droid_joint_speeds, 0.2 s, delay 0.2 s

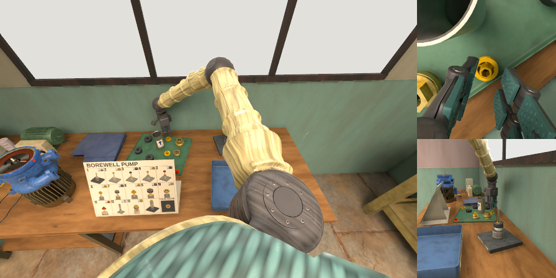R joints 100 50 40 70 115 53 -53, 811 -583 69, -1 0 -100, 88 -47 0, 31. Torso joints 728. Base. Head -55 45. Camera 96 -66 849, 40 -58 -71, -82 -57 0

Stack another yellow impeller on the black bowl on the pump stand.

[0.00, 0.01, 0.00, -0.01, 0.00, 0.00, -0.01, 0.72, 0.000, 0.000, 0.000, 0.00, 0.00, 0.00]
